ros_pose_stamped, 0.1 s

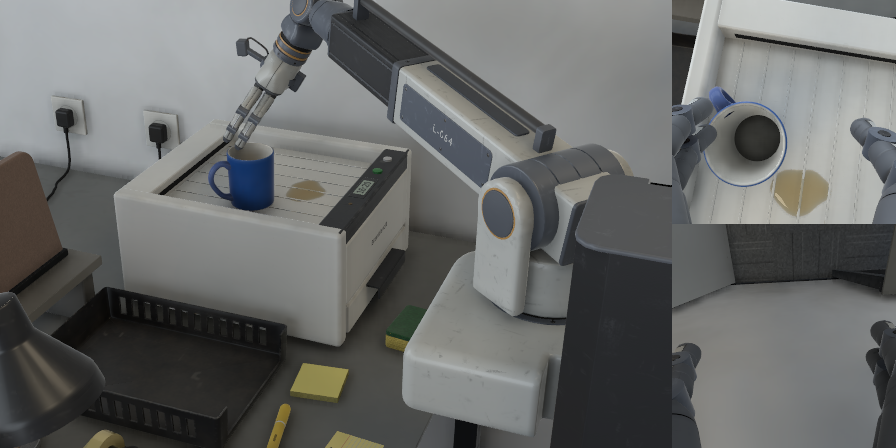R 651 8 446, 0 0 -100, 0 100 0, 126, tips 0 -75 146, 12 74 147, -12 74 147. L 398 747 321, -5 50 -86, 99 11 1, 106, tips 0 62 146, 12 -62 147, -12 -62 147. Camera -1013 28 962, 82 33 -47, 37 -93 0
right_pose: {position: {x: 0.6511, y: 0.0081, z: 0.4461}, orientation: {x: 0.000, y: -1.000, z: 0.000, w: 0.000}}
right_gripper: {position: 0.1261}
right_thumb: {thumb_x: 0.0000, thumb_y: -0.0749, thumb_z: 0.1456}
right_index: {index_x: 0.0115, index_y: 0.0736, index_z: 0.1467}
right_middle: {middle_x: -0.0115, middle_y: 0.0736, middle_z: 0.1468}
left_pose: {position: {x: 0.3984, y: 0.7469, z: 0.3213}, orientation: {x: -0.644, y: -0.719, z: -0.177, w: 0.193}}
left_gripper: {position: 0.1063}
left_thumb: {thumb_x: 0.0000, thumb_y: 0.0616, thumb_z: 0.1459}
left_index: {index_x: 0.0115, index_y: -0.0617, index_z: 0.1470}
left_middle: {middle_x: -0.0115, middle_y: -0.0617, middle_z: 0.1470}

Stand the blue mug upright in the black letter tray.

right_pose: {position: {x: 0.6511, y: 0.0080, z: 0.4460}, orientation: {x: 0.000, y: -1.000, z: 0.000, w: 0.000}}
left_pose: {position: {x: 0.3769, y: 0.7163, z: 0.3087}, orientation: {x: -0.644, y: -0.719, z: -0.176, w: 0.193}}
left_gripper: {position: 0.1020}
left_thumb: {thumb_x: 0.0000, thumb_y: 0.0604, thumb_z: 0.1462}
left_index: {index_x: 0.0115, index_y: -0.0578, index_z: 0.1470}
left_middle: {middle_x: -0.0115, middle_y: -0.0577, middle_z: 0.1470}
